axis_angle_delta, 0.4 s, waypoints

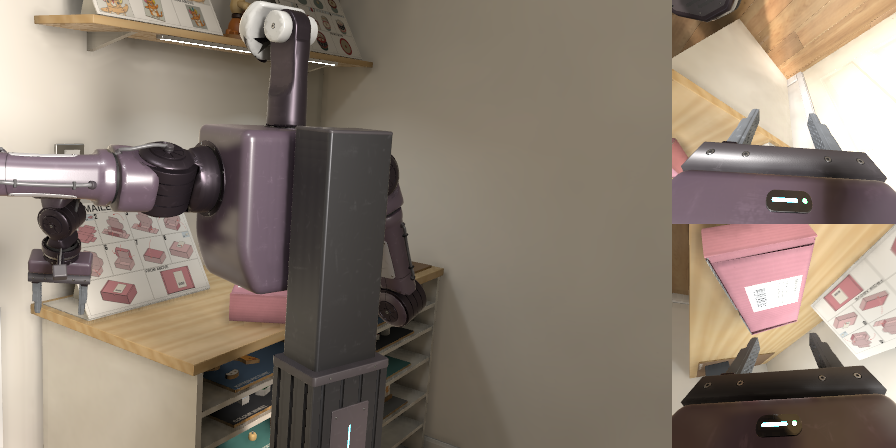R 484 -284 202, 67 -20 -71, 53 80 28, 72. L 401 280 134, 34 -9 -94, 41 91 7, 70. Base. Camera -926 703 569, 75 -64 -18, -64 -77 7

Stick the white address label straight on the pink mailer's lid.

done
